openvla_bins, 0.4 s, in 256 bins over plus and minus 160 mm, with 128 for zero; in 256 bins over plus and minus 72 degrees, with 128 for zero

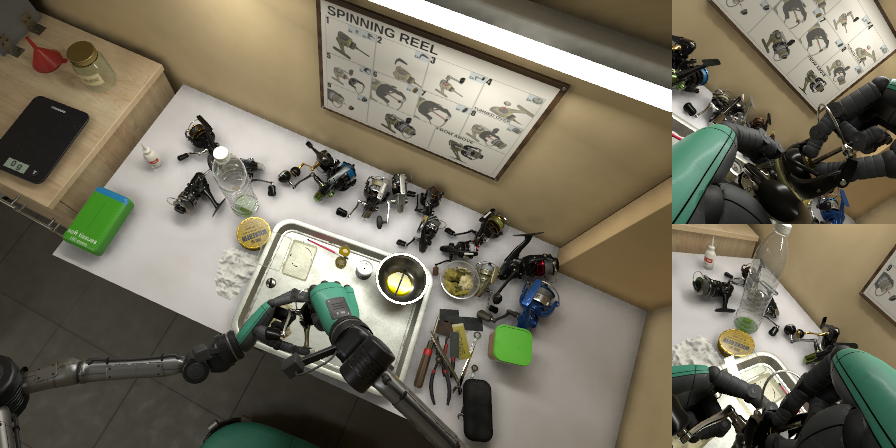R -42 163 819, -26 32 91, -21 -94 27, 0, tips 13 36 124, 16 57 124, 7 45 65, -10 42 58, -21 41 53. L -56 198 851, 99 16 0, -15 92 -35, 81, tips 16 2 125, 23 -94 126, 5 -95 125, -10 -43 55, -22 -42 51. Base. Camera 1039, 0 -36 -93

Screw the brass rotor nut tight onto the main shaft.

128 128 128 145 109 73 0 128 128 128 128 128 128 128 128 128 128 128 128 128 128 128 128 128 128 128 128 128 177 128 128 128 128 128 128 128 128 128 128 128 128 128 128 128 128 128 128
